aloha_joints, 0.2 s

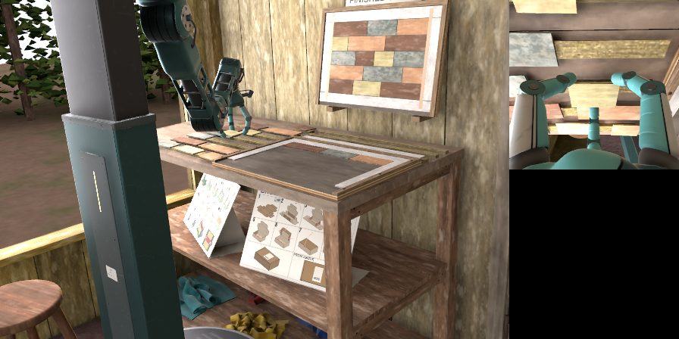R joints -28 29 94 17 -85 158, 510 262 52, 1 1 -100, -59 -81 -1, 66, tips 0 -40 152, 34 20 152, -38 22 153. Torso joints 617. Base. Camera -708 -1062 452, 67 68 -29, 69 -72 -8
[-0.485, 0.507, 1.635, 0.290, -1.484, 2.754, 0.45, 0.000, -0.040, 0.152, 0.034, 0.020, 0.152, -0.038, 0.022, 0.153, 0.617, 0.000, 0.000, 0.000]

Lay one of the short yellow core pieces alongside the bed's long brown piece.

[-0.374, 0.445, 1.752, 0.351, -1.569, 2.670, 0.35, 0.000, -0.038, 0.152, 0.031, 0.018, 0.152, -0.031, 0.018, 0.152, 0.617, 0.000, 0.000, 0.000]
